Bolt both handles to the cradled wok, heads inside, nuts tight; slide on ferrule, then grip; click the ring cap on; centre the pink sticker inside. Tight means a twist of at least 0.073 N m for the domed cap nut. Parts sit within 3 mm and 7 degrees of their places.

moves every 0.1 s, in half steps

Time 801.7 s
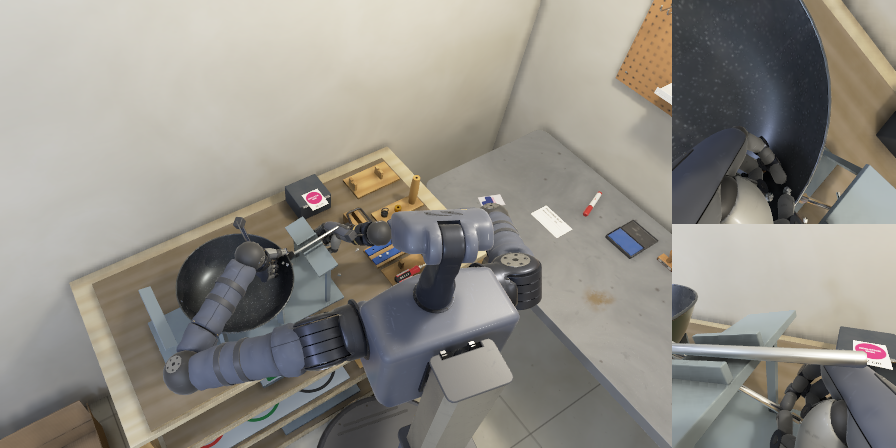C552 R489849494440577478446481582000t518540605i519555608m507545563r489543556l478542551e610802483 L465831474568549554559419498005t518468606i518440607m506455566r490458557l478459552e419798373

R501500498519512515500 L500500500482488487500m500501507r500501503l501502504
R501500498528518521500 L500500500475482482500r500501506l501502503
R501500498532522526500e509606407 L501498498469480475500m500500502l501502503
R501500498535524529500e498604392 L503498499468478474500m500500502r500500504l500500502
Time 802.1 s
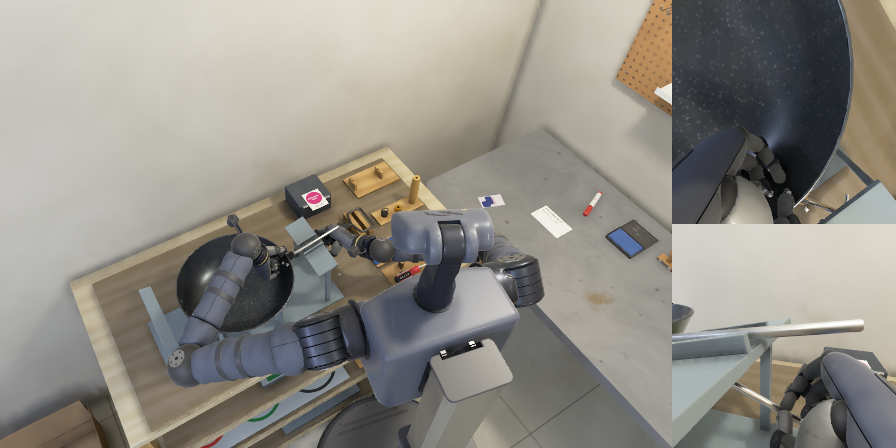C552 R488849494428569500460459582000t518540605i519554608m507545563r489543556l478542551e613820469 L465830474569549553546414520004t518467606i518440607m506457572r490460564l479462557e420800378

R501500498535526529500 L501498498467478476500m500500502r500500502l500500502
R501502498534524526500e478582383 L500500500469480477500
R501504498531522523500e474554412 L500498500472482479500l500500501
R501504498530522522500e473528448 L502500501472482479500l500499501
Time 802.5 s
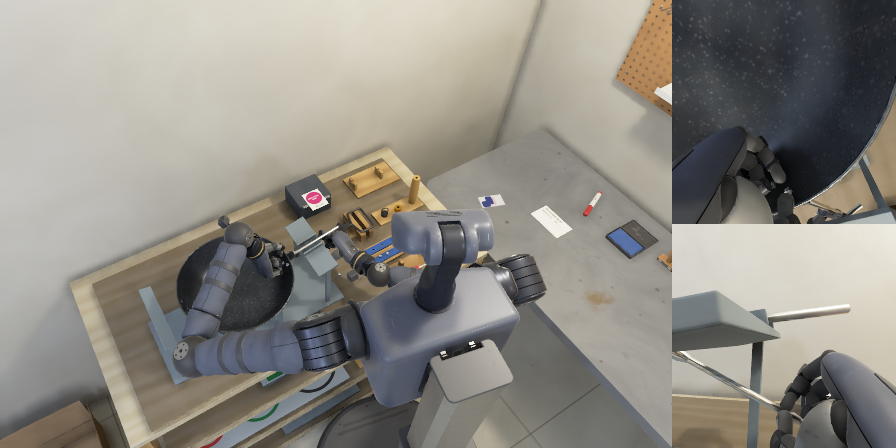C552 R488848495419551528484434574000t518540605i519554608m507545563r489543556l478542551e609837447 L465830473569549553526415546004t518467606i518440607m506457574r490459566l479462559e422801384

R501502498530520522500e472510483 L501498503472482479500
R499500497531518523500 L502500501472482479500
R498498499523514517500 L502500501481488485500
R497498497 L504502502
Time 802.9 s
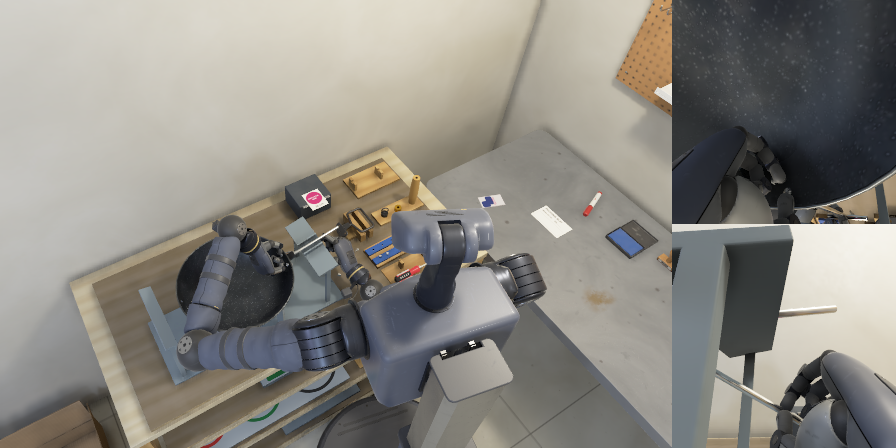C552 R489848496418531548505420560000t518540605i519554608m507545563r489543556l478542551e604838444 L465830474570549552508423563004t518467606i518440607m506457574r490459566l478461560e423802388

hold
L502500501
Lt500500501
hold
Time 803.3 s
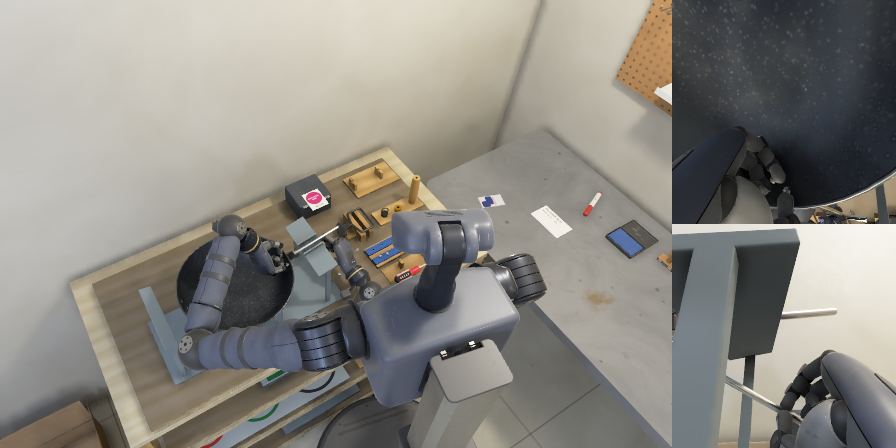C552 R488848495418530548505419559000t518540605i519554608m507545563r489543556l478542551e603838444 L466830474570549552507423563003t518467606i518440607m506457574r490459566l478461560e423803388

L502500501500498500500i500500501
hold
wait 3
Lt500499501i500501500
Lt500496500i500505500
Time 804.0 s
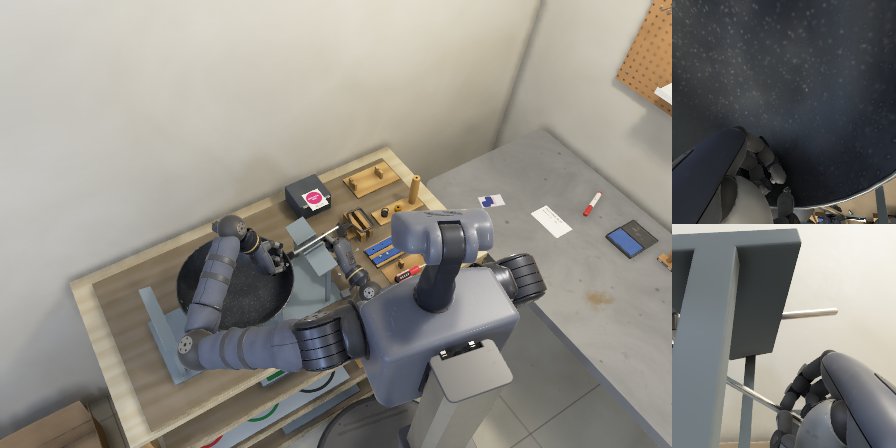C552 R488848495418530548505419559000t518540605i519554608m507545563r489543556l478542551e603838444 L466830474570549552507423563002t518466606i518440608m506457574r490459566l478461560e423803388

hold
Lt500499500i500505500
L502502501t500502500i501505500
Lt500501500i500501500
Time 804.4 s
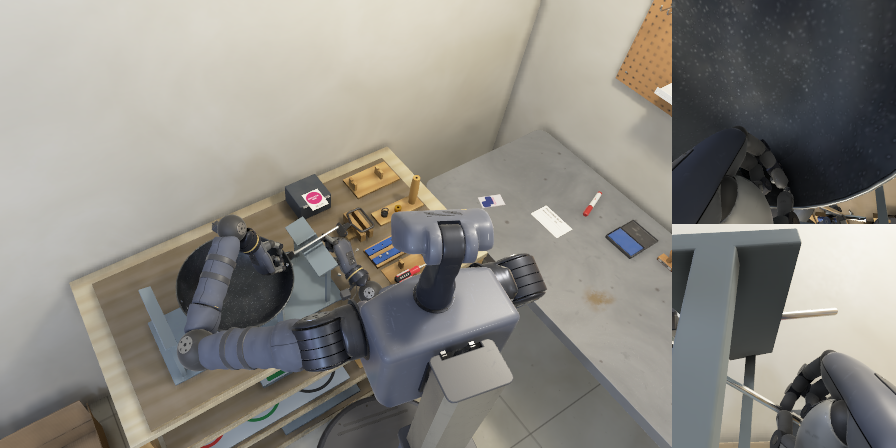C552 R488848495418530548505419559000t518540605i519554608m507545563r489543556l478542551e603838444 L466830473570549552507423563000t517466607i519446608m507457574r490459566l478461560e423803388

Lt500498498i500502498m500500499r500500499l501500499
Lt501494497i501503497m500500497r500500497l501500497
Lt501494497i501504497
Lm500500497r500500497l501500497
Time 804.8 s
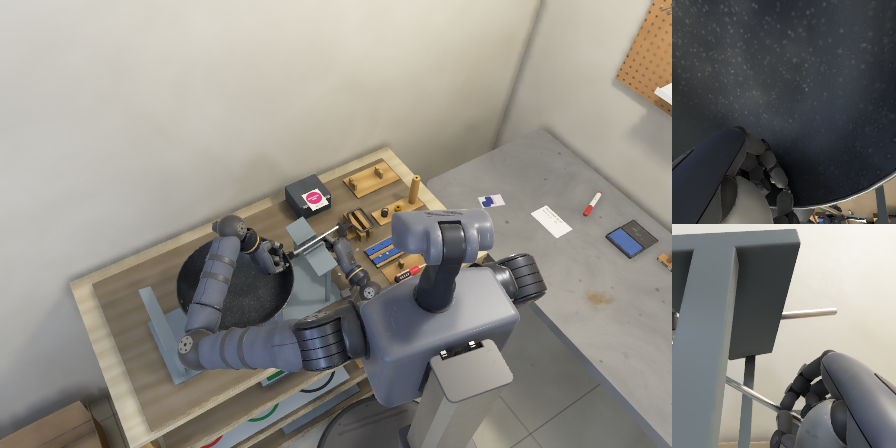C552 R488848495418530548505419559000t518540605i519554608m507545563r489543556l478542551e603838444 L466830474570549552507423563000t518465606i519445607m507457571r490460563l479461557e423803388

Lt501493497i501506497m500500497r500500497l501500498
Lm500500497l500500498
Lm500500497r500500497l500500498
hold
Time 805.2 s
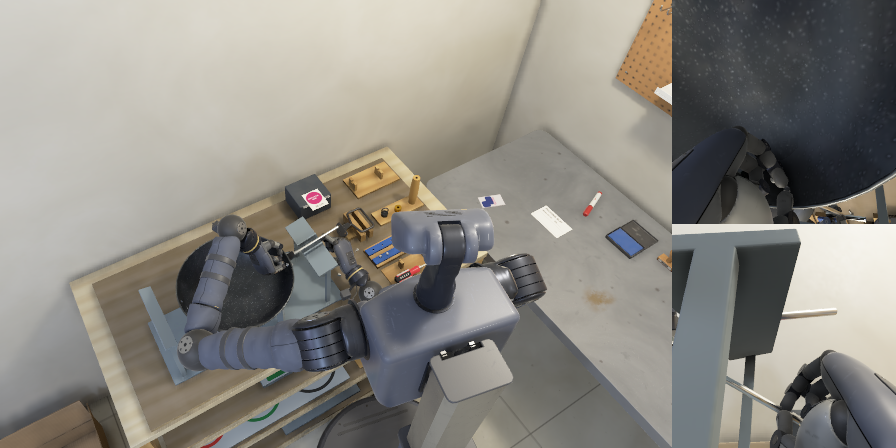C552 R488848495418530548505419559000t518540605i519554608m507545563r489543556l478542551e603838444 L466830474570549552507423563000t518465606i519445607m507456567r490460560l479461554e423803388

R501500503492494494500 L502502501512508508500m500500497r500499497l500499498
R501500503478486486500 L502502501525518518500
R501500503472482479500 L499502502532522526500m500500497l500499498
R501500503472482479500e522500499 L499502502536522527500m500499498r499499498
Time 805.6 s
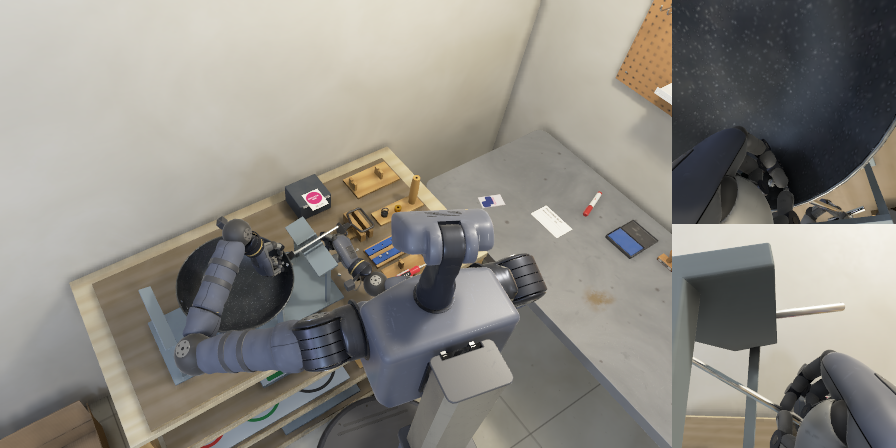C552 R488848495418546534490430570000t518540605i519554608m507545563r489543556l478542551e607838444 L466830474569549553525415546000t518465606i519445608m507456564r490459557l479459552e422802385

R499496502472482479500 L499502502536522527500
R499496502472480479500 L500502500534524526500
R497498501472478479500 L499502502534524526500m500499499r500498499l500499499
R500502500470480478500 L501502503534524526500
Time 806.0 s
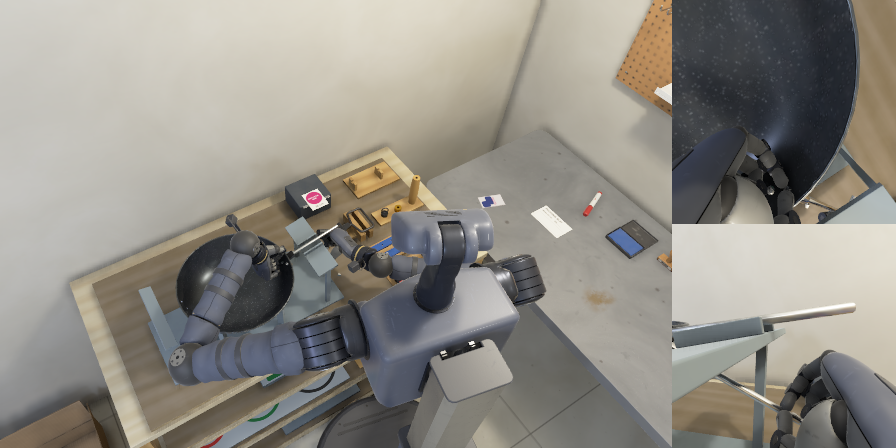C552 R488848495423563511469448580000t518540605i519554607m507545563r489543556l478542551e612831456 L465831474569549553548414517000t518465606i519446607m507455563r490457556l478459551e420800378

R500502500467480476500 L502502501537524530500
R499500502462476472500 L500502500542528532500
R499500502461474469500e484366613 L499502502546530534500
R501500503464476473500t504525482 L501500503541528531500
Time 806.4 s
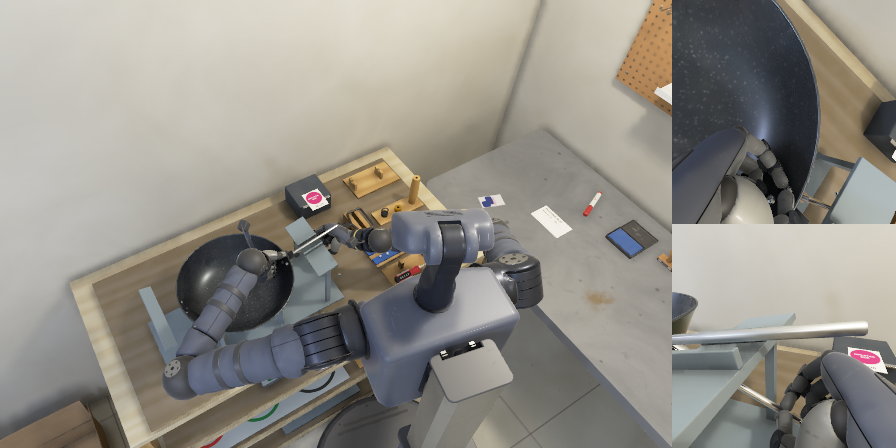C552 R488849493438576480447478582000t518540605i519555608m507545563r489543556l478542551e611810478 L465831474568549555568429479000t519465606i519446607m507455563r490457556l478458551e419797369

R501498503474484480500 L502500501531520523500
R502498501481488485500 L502500501523514517500
R501500498482488485500 L502500501519514515500
R500500500482488485500 L501500503519514515500e496486485
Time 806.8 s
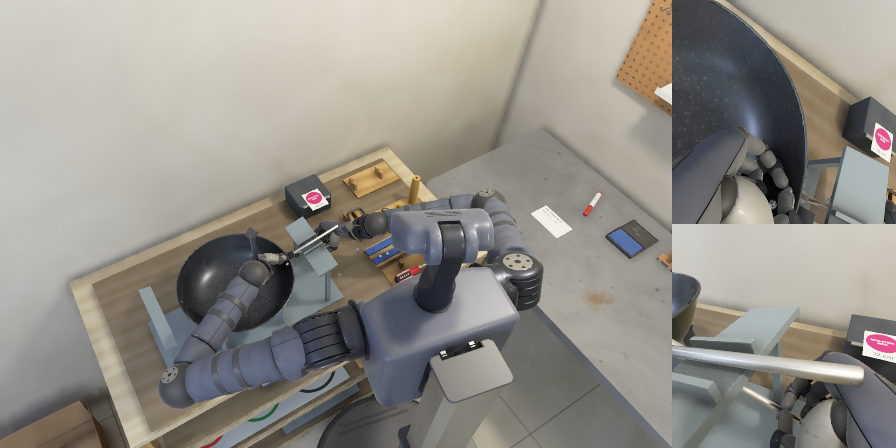C552 R489850493450578463438497578000t518540605i519555608m507545563r489543556l478542551e606791488 L465831474568549555573445459000t519464606i519446608m507455563r490457556l478458551e419795364

R499500502482488487500 L501500503520512514500
R500500500482488487500e449410521 L501500503520512514500
R501498503487492490500 L501500503517510512500
L501500503508506506500
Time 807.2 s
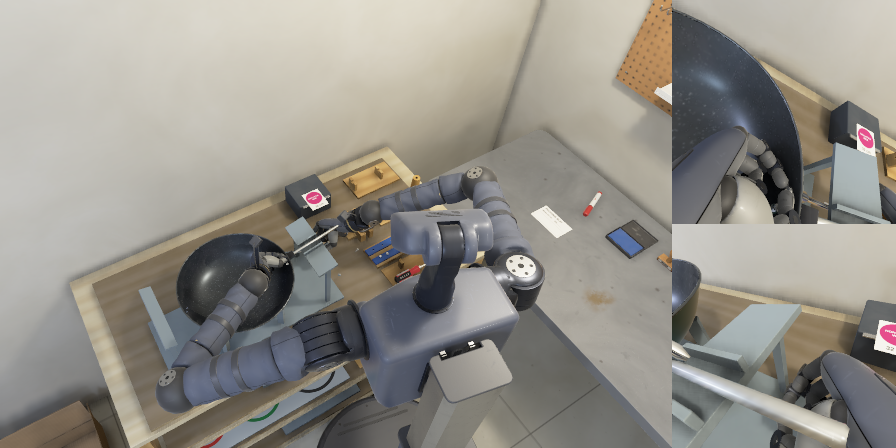C552 R489849493459578452433510573000t518540606i519555608m507545563r489543556l478542551e597774493 L465831474568548556573458447000t519464606i519446607m507455563r490457556l478458551e418793361

R502498501
hold
L502500501
L500500500488492492500t499497498i500503498
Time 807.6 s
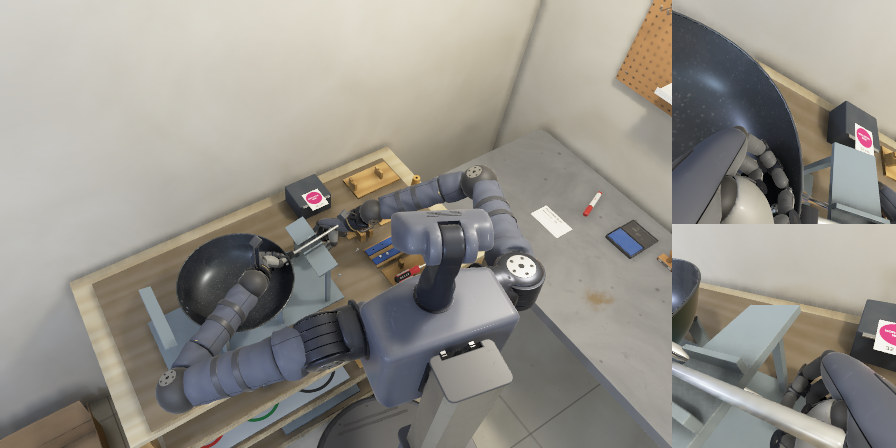C552 R489849493459578452433510573000t518540606i519555608m507545563r489543556l478542551e596772493 L465831474568548555573457447000t519465606i519446608m507455563r490457556l478458551e418793360

L500500500462474472500t500499500i500501500
R501502498502502501500 L501498498451468463500t500501500i500499500
R501502498508506506500e521530496 L503498499464478473500t501503500i500497500
R502500496513508510500 L503498499479486484500t501504500i500496500
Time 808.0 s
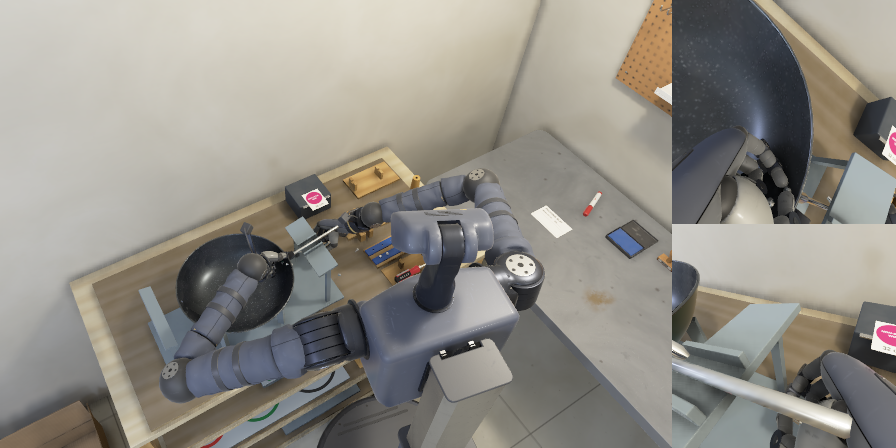C552 R489850493456578456435506576000t518540605i519555608m507545563r489543556l478542551e598775492 L465831474568549555568431476002t518466606i519444607m507455563r490457556l478458551e419796367

R501498498517510512500 L501500498483490488500t501501500
R502498501517510512500 L501500498485490489500i500497500m500500501
R502498501516510514500 L500500500485490489500t500499500m500501502r500501502l500501501
R500500500516510514500 L500500500485490489500t499500500i499498500m500501505r500502504l500501504
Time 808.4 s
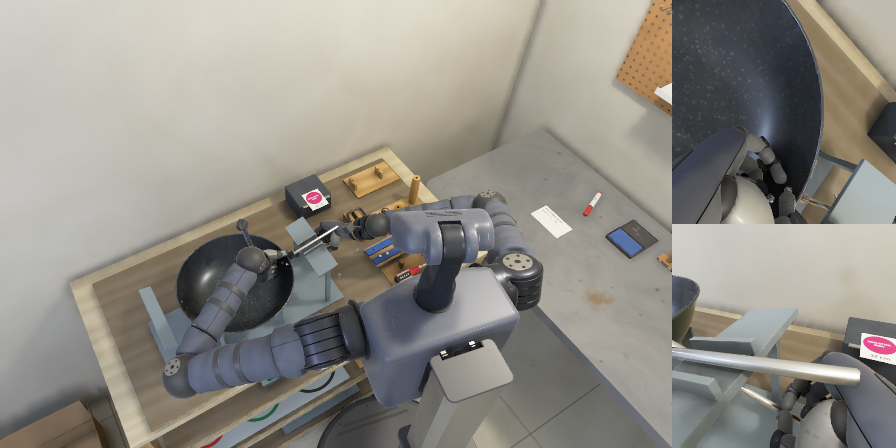C552 R489849493446578469441491580000t518540606i519555608m507545563r489543556l478542551e607792488 L465831474568549555563423490004t519466606i519440607m507455564r490457557l478459551e419797370

R500500500517512512500 L500498500485492489500m500501507r500501503l500501503
R500500500517512512500 L501498498485492489500t499500500m500501507r500502506l501501505
R501500498517510512500 L501498498485490489500m500500505r500501505l501501504
R501500498519512515500 L502500501482488487500m500501503r500501505l500500503
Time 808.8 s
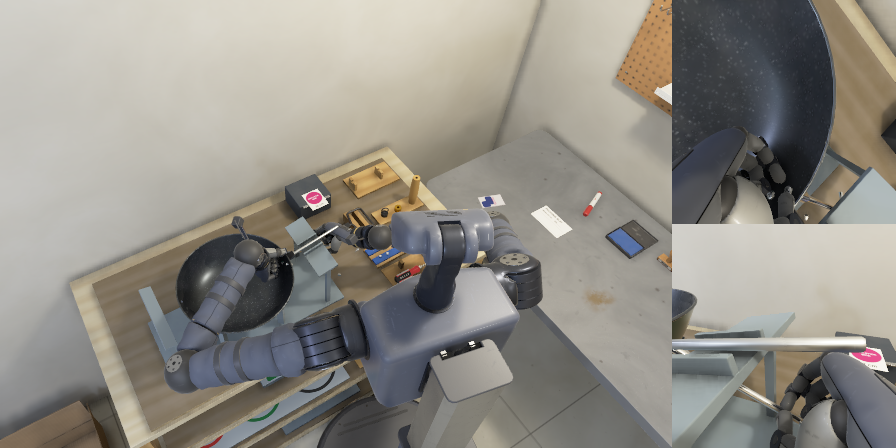C552 R488849494437576483449476583000t518540606i519555608m507545563r489543556l478542551e611806481 L465830473568549554557418503004t518467606i518439607m507456572r490459563l478460557e419798373

R501500498528518521500e513588431 L502500501475484482500m500500502r500500502l500500502
R501500498532522526500 L500500500469480475500m500500502r500500502
R501500498533524528500 L500498500468478474500
R499502497535524529500 L501498498467478476500l501500501
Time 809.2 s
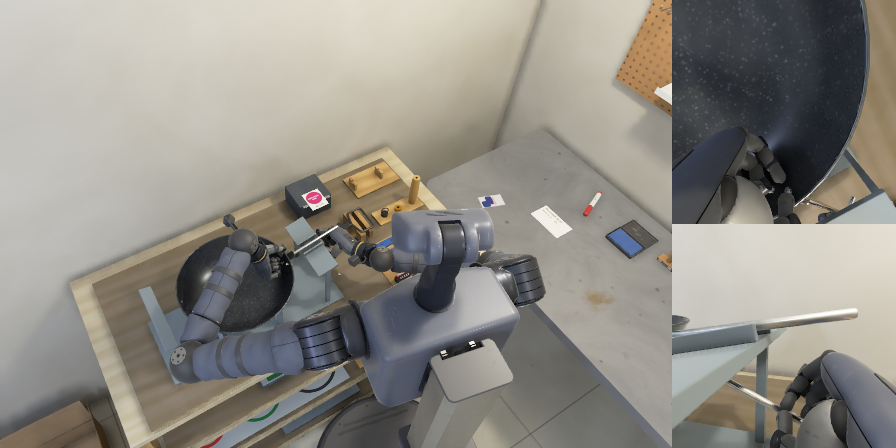C552 R488848495423563511470449580000t518540606i519555608m507545563r489543556l478542551e613826463 L465830474569549553539413530004t518467606i518439607m507457574r490460565l478460558e421800379

R501502498534522526500e477582380 L503498499469480477500
R503504497531522523500e476554408 L500500500472482479500
R501504498530522522500e473530444 L500500500474482480500l500501501
R499502497530520522500e472512479 L501498503474482480500
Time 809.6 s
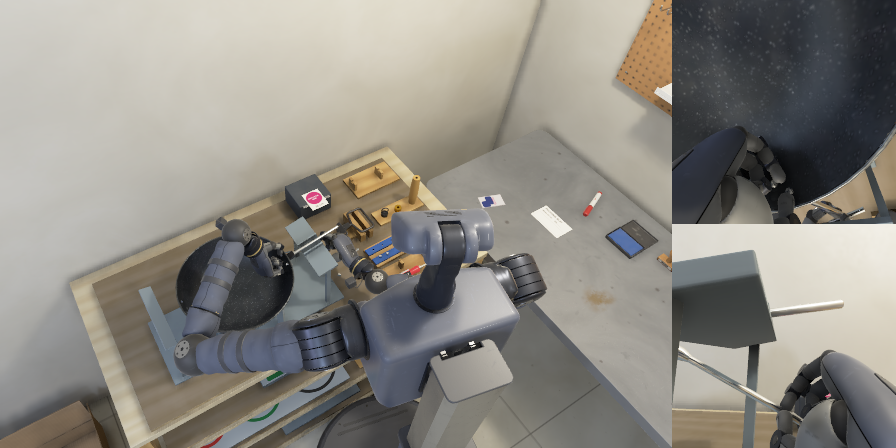C552 R489848495418544537493428569000t518540606i519555608m507545563r489543556l478542551e608838443 L465830473569549553519417552004t518467606i518439607m507457574r490459566l479461559e422802385

R497500497530518522500e471500507 L501498503472482479500
R497498497523514517500 L502500501479486484500
R498496499511506509500 L504502502
hold
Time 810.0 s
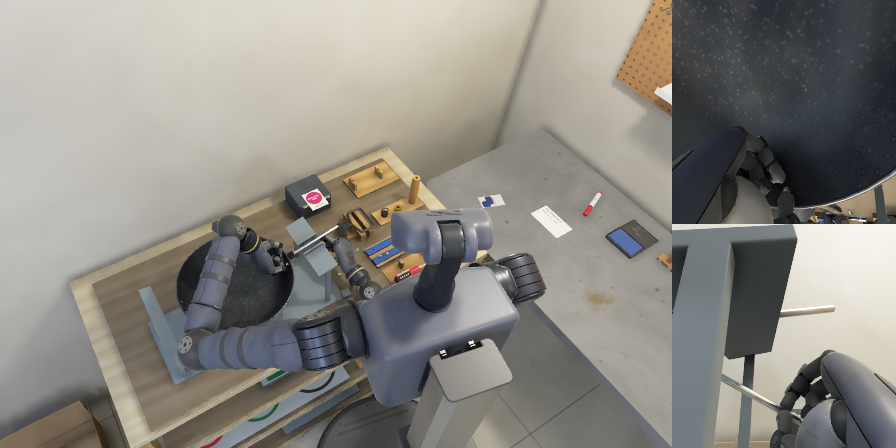C552 R488848496417530548505420559000t518540606i519555608m507545563r489543556l478542551e603838444 L465830474570549553507423563003t518466606i518439607m507457574r490460566l479461560e423803388

L503502499500500500500
hold
L502500501
Lt499500501i500500501
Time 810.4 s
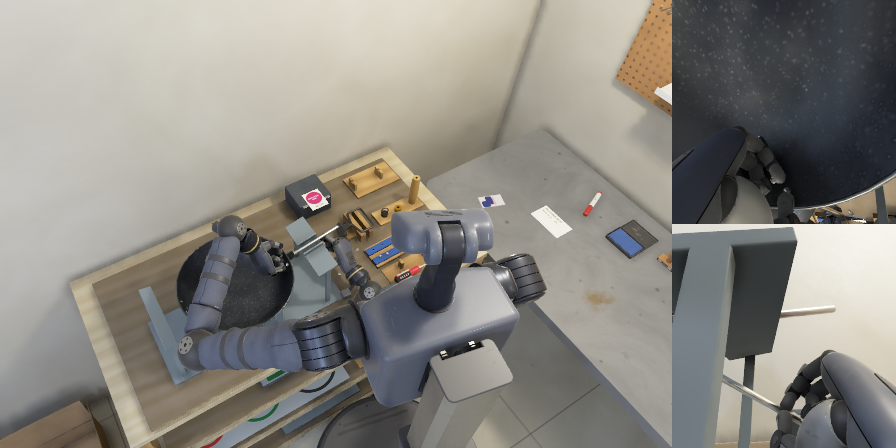C552 R488848496417530548505420559000t518540606i519555608m507545563r489543556l478542551e603838444 L466830474570549553507423563003t518466606i518440607m507457574r490460566l479461560e423803388

hold
Lt499501501
R500500500
hold
Lt500496500i500505500
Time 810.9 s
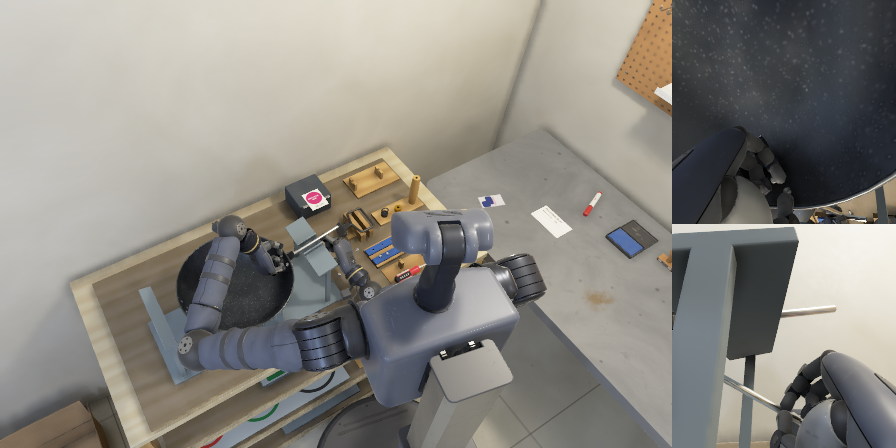C552 R488848495417530548505420559000t518540606i519555608m507545563r489543556l478542551e603838444 L466830474570549553507423563003t517466606i518440608m507457574r490460566l479461560e423803388

hold
Li501505500
Lt501502500i501505500
Li500501500
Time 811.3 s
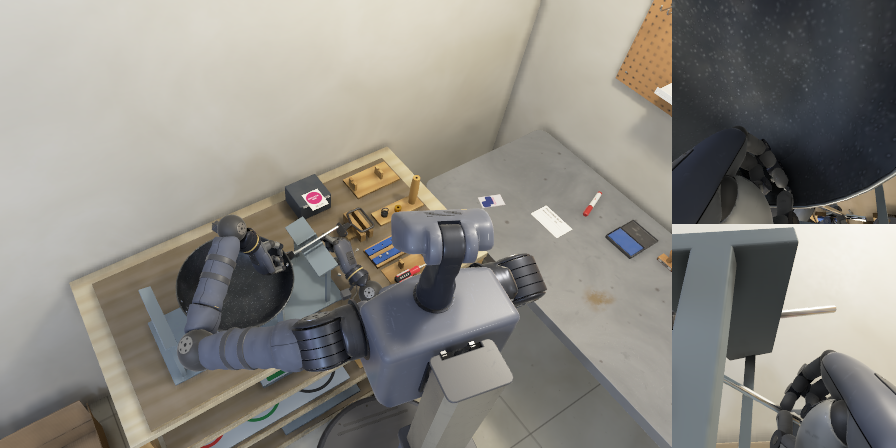C552 R488848495417530548505420559000t518540606i519555608m507545563r489543556l478542551e603838444 L466830473570549553507423563000t517465607i519446608m507457574r490460566l479461560e423803388

Lt500499498i500502498m499500499l500500499
Lt500495497i500503497m500500497r500500497l501500497
Lt501494497i501504497
Lm500500497r500500497l501499497
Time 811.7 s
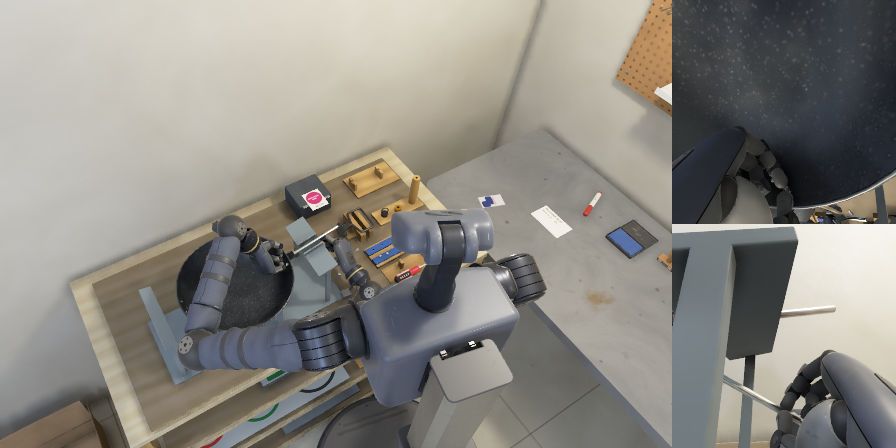C552 R488848496417530548505420559000t518540606i519555608m507545563r489543556l478542551e603838444 L466830474570549553507423563000t518465606i519446607m507456571r490460563l479461557e423803388

Lt501494498i501506498m500500497r500500497l501499497
Lm500500497
Li501506497m500500497r500500497l500500498
Lm500500497r500500497l500500498
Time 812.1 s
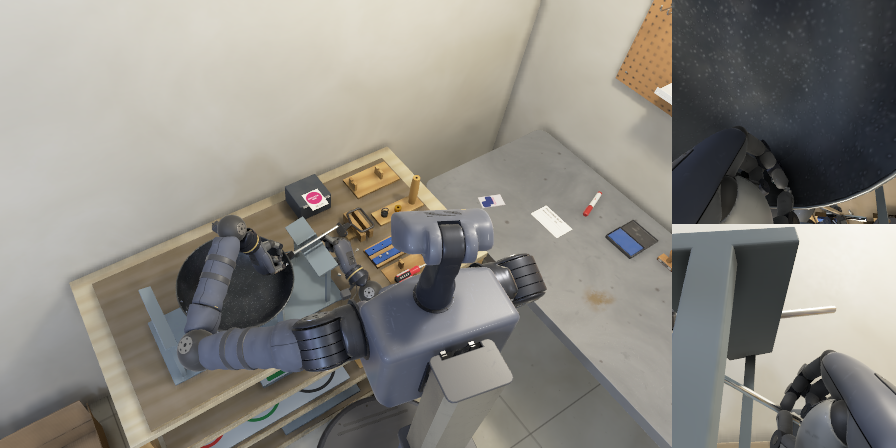C552 R488848495417530548505420559000t518540606i519555608m507545563r489543556l478542551e603838444 L466830474570549553507423563000t518465606i519446608m507456568r490460560l479460554e423803388

hold
Lt501493497m500500497r500499497l500499498
hold
R502500501494496495500 L502502501508506506500
R501500503482490485500 L502502501521516516500m500499498r499499499l500499499
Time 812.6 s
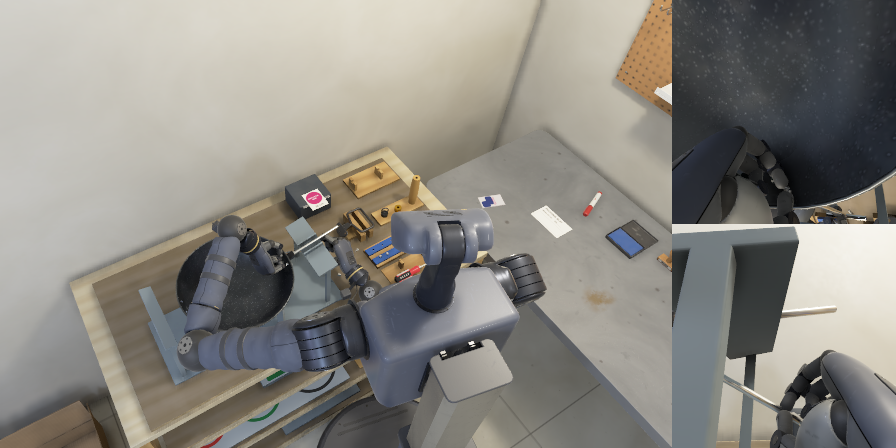C552 R488848496417532546503421561000t518540606i519555608m507545563r489543556l478542551e604838444 L466830474570549552509421561000t518465606i519446608m507456564r490459557l479459552e423803388

R501500503474484480500 L502502501531522525500
R502500501472480479500e523500497 L502502501534522526500
R502496501472480479500 L502502501534522526500
R499496502472480479500 L501502503536524527500
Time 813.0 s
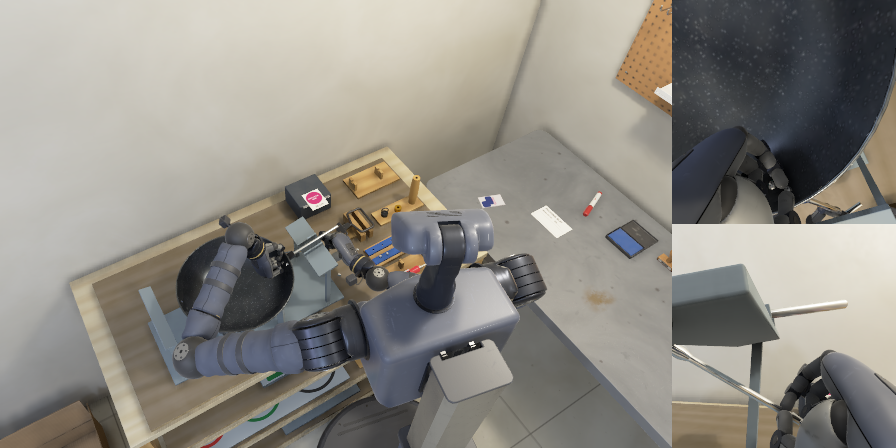C552 R488848495419552527483435574000t518540606i519555608m507545563r489543556l478542551e609837445 L465830473569549553533413537000t519465606i519446608m507455563r490458556l478459551e421801382

R497498501472480479500 L499502502536524527500
R499500502470480478500 L501502503534522526500
R500500500467480476500 L501502503536524527500
R500500500464476473500 L501502503542528532500
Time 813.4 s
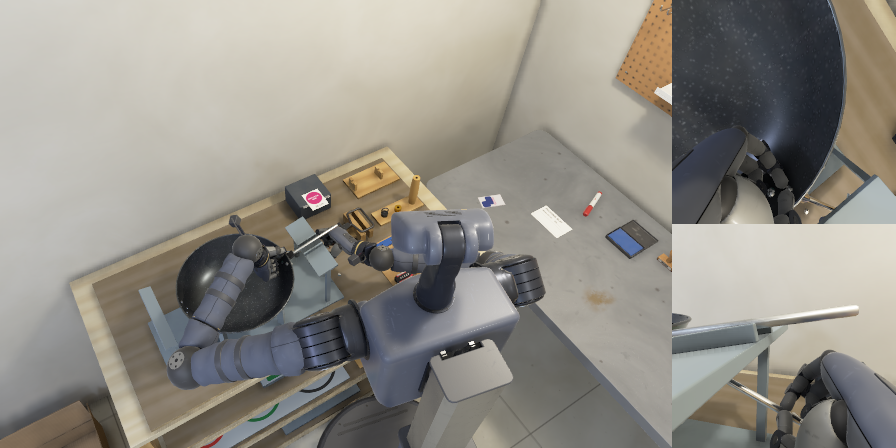C552 R488849494427568502463457582000t518540606i519555608m507545563r489543556l478542551e613824465 L465831474569549554555417506000t519465606i519446608m507455563r490458556l478459551e420799375

R498502499461474469500i509471467e487372612 L501502503547530537500e492478455
R499500502464476473500 L502500501544528533500
R502498505472482479500 L502500501533522524500
R503498503479488484500t504524483i508471469 L502500501523516517500t499494497r500499499
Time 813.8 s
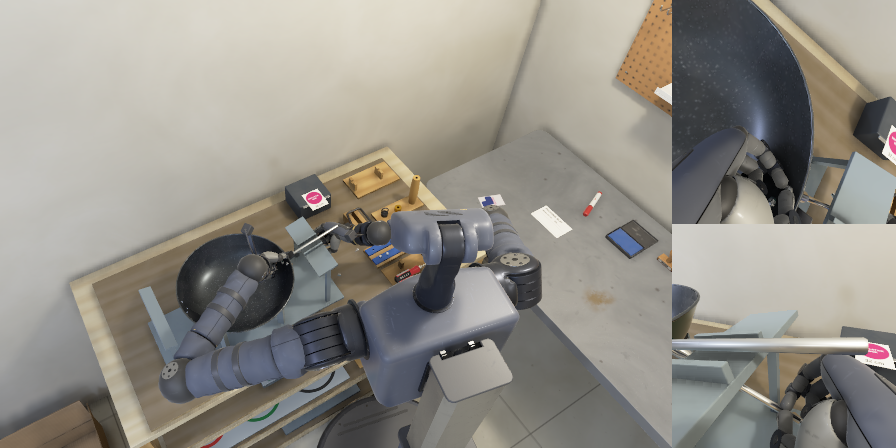C552 R488849493443577473443486581000t518540605i519555607m507545563r489543556l478542551e609800484 L465831474568549555570435471000t519465606i519446608m507455563r490458556l478459551e418795366

R502500501482488485500 L501500503519514515500
R500500500482488485500 L501500503519514515500
R499500502482488485500 L501500503519512515500
R501500498482488487500 L501500503519512515500
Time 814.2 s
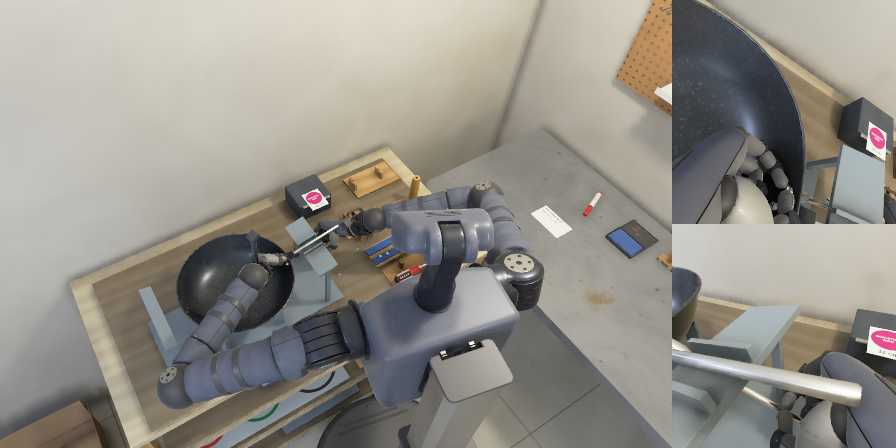C552 R489850493454578458435502576000t518540605i519555607m507545563r489543556l478542551e602783491 L465831474568549555573449455000t518465606i519446608m507455563r490457556l478458551e418794362

R501498503485492489500 L501500503518512513500
L501500503512508508500
hold
Ri508470468
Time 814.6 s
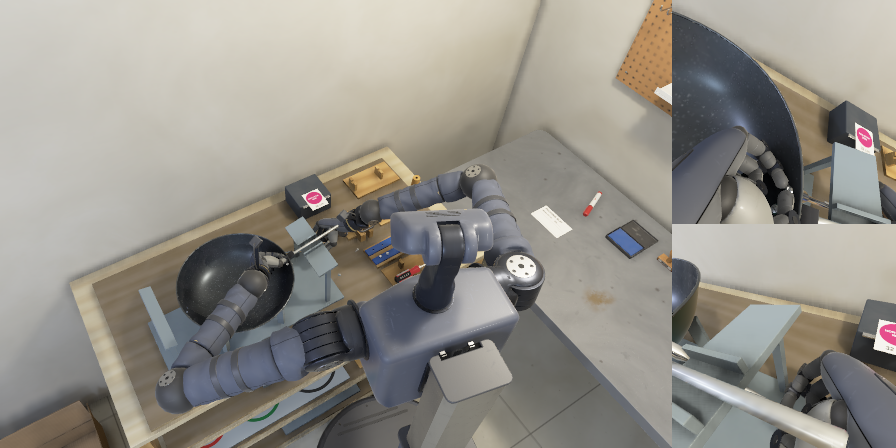C552 R489849493459578452433510574000t518540605i519555607m507545563r489543556l478542551e596772493 L465831474568548555573458446000t518465607i519446608m507455563r490457556l478458551e418793360

R502500501
L502500501
hold
L502500501494496495500t499496498i501504498
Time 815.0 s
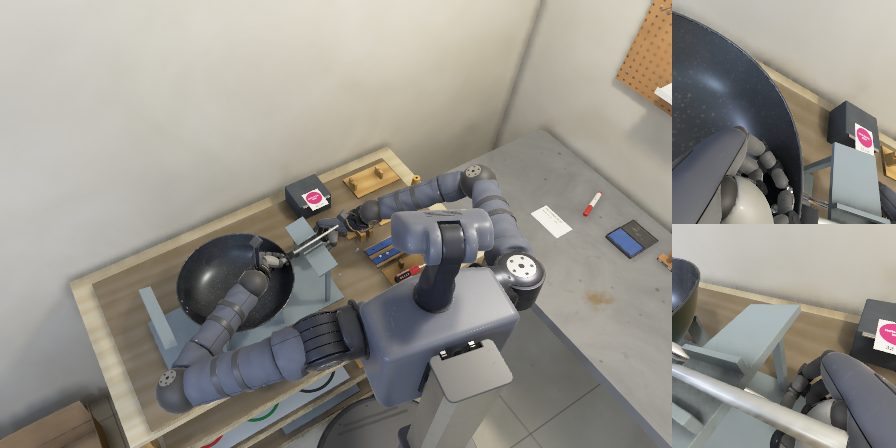C552 R489849493459578452433510574000t518540605i519555607m507545563r489543556l478542551e595772493 L465831474568548555573458447000t518465607i519446608m507455563r490457556l478458551e418793360

L500500500470480478500t500499499i500501499
L501498498451466463500t500501500i500499500
R501502498505504504500 L503498499459474469500t501503500i500497500
R500500496511508509500e536556492 L503498499475486482500t501504500i500496500
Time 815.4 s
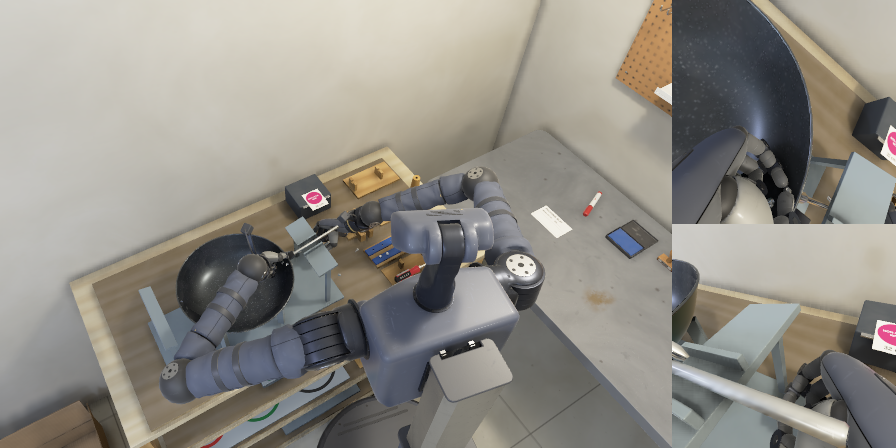C552 R489850493457578455434507575000t518540605i519555607m507545563r489543556l478542551e597774493 L465831474568548555569432475001t518466606i519444607m507455563r490457556l478458551e419796366

R502498496517510512500 L501500498483490488500
R501496498516510514500 L501500498485490489500i499498500
R502498501516510514500 L500498500485490489500
R499500502517510512500 L500498500485490489500
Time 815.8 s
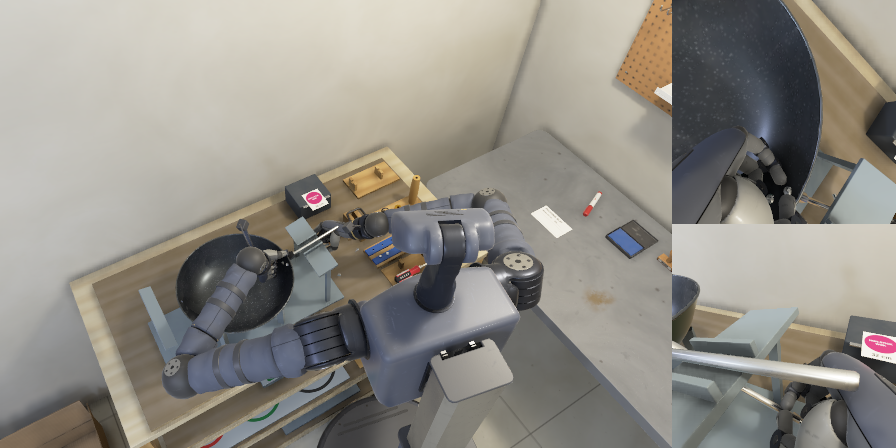C552 R489849493447578468440492580000t518540605i519555607m507545563r489543556l478542551e606790489 L465830474568549554564424488005t518469606i518442607m507455563r490457556l478458551e419797370

R500500500517510512500 L500500500485490489500t500499500i500498500m500501503r500501502l500501501
R503500499517510512500 L500500500485490489500m500501506r500502506l501503503
R503500499516512514500 L502500501485492489500t499498500r500501505l501502505
R500502500516512514500 L502498501485490489500t499499500m500500506r500501503
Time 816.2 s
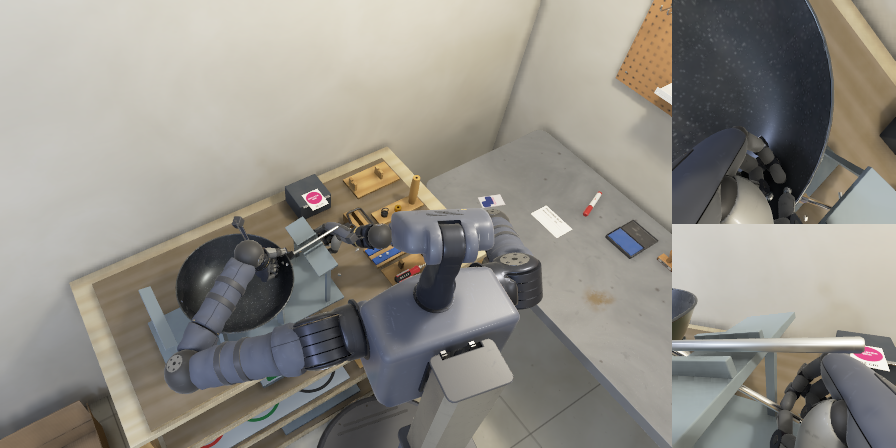C552 R489849494437576482448477583000t518540605i519555607m507545563r489543556l478542551e611804481 L465830474569549554557418501004t518467606i518440608m507456568r490459561l479461555e419798373

R500502500523516517500e514578445 L501500498479486484500m500500506r500500502l500500502
R499498497531520525500 L501500498470482478500r500500502l500499503
R502498496536522527500 L500498500468478474500r500500502l500500504
R502500496536524527500e493600385 L500498500468478474500r500500502l500500503
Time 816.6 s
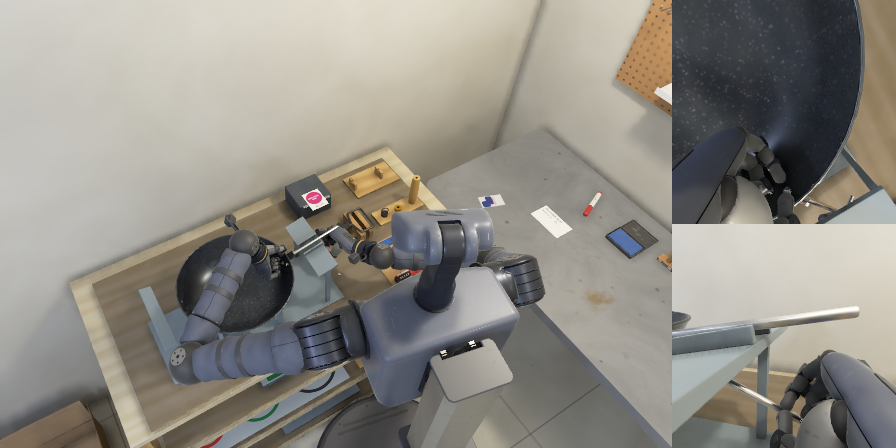C552 R488848495425565508467451581000t518540605i519555607m507545563r489543556l478542551e613824465 L465830474569549554541413527004t517467606i518440608m507457574r490459563l478461559e420800379

R501500498534524526500 L501498498469480477500r500500502
R501502498532522526500e474568392 L500500500470482478500r500500502
R501504498530522522500e473542424 L502500501472482479500
R501504498530520522500e472520465 L502500501474482480500l501500500
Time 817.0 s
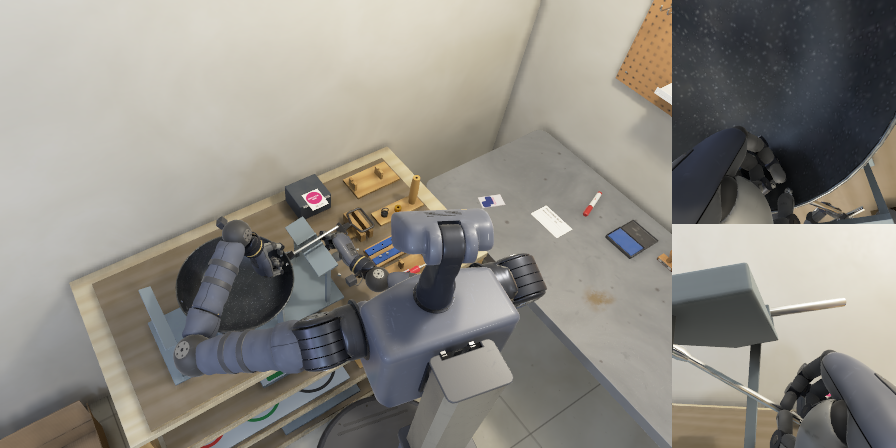C552 R488848495418547534490430571000t518540605i519555607m507545563r489543556l478542551e609838444 L465830473569549553521416550004t517467606i518440608m507457574r490459565l478461559e422802384

R498502499530520522500e472504498 L502498501474482480500r500500501
R499500497528516521500e469496515 L499500502475484482500
R498496499518508515500 L501502503485490489500
L504502502
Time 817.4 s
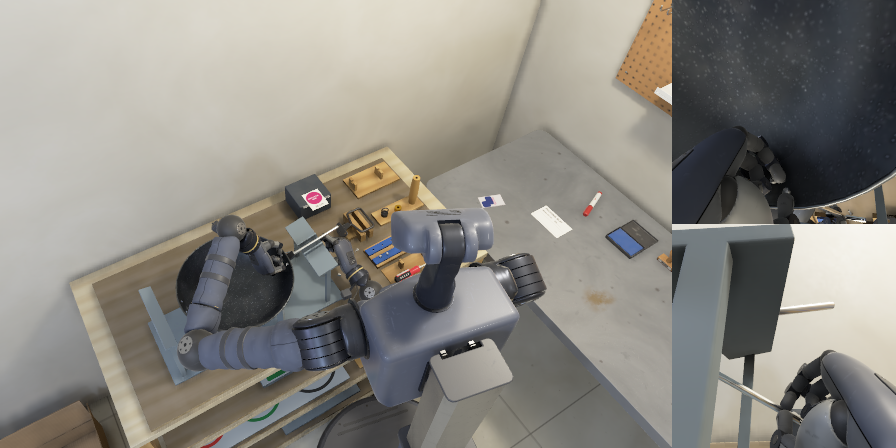C552 R488848496417529548506419559000t518540605i519555607m507545563r489543556l478542551e604838445 L465830474570549553506423563004t517467606i518440608m507457574r490459566l479461559e423803388

R499498497
hold
hold
hold
Lt500496500i500504500
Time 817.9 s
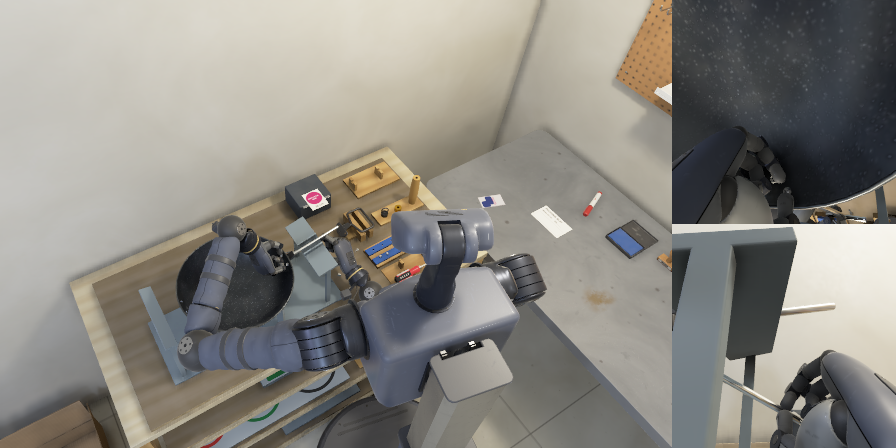C552 R488848495417530548505419559000t518540605i519555607m507545563r489543556l478542551e603838445 L466830474570549553507423563003t517467606i518440607m507457574r490459566l479461559e423803388

hold
Li500504500
Lt500502500i500504500
L502502501i500504500
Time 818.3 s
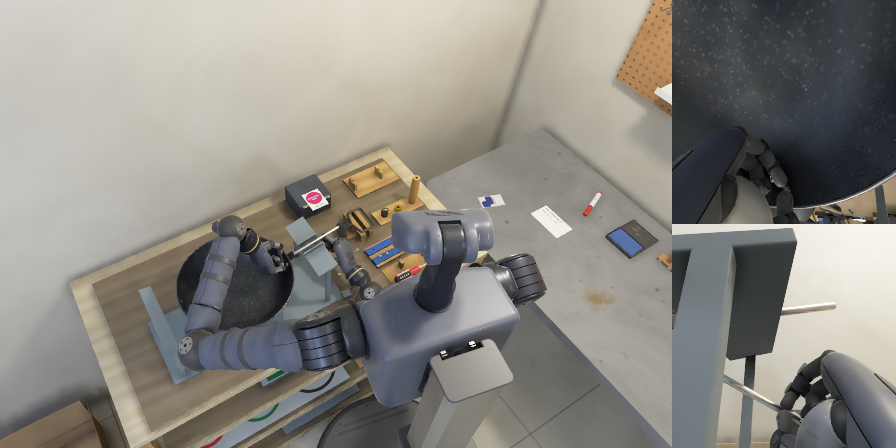C552 R488848495417530548505419559000t518540605i519555607m507545563r489543556l478542551e603838445 L466830474570549553507423563000t517465606i519445608m507457574r490459566l479461559e423803388

Li500504500
Lt500499500i500501500
Lt501496499i501502499m500500499r500500498l500500499
Lt501494497i501504497m500500497r500500497l500500497
Lt501494497
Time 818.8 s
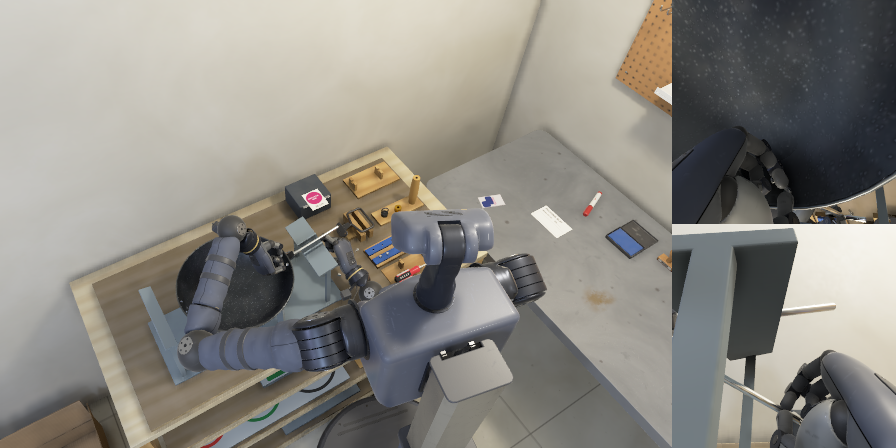C552 R488848495417530548505419559000t518540605i519555607m507545563r489543556l478542551e603838445 L466830473570549553507423563000t517465606i519446608m507456572r490460564l479461558e423803388

Lt501493497i501506497m500500497r500500497l501500497
Lm500500497r500500497
Lm500500497l501499498
Lm500500497r500500497l500500498
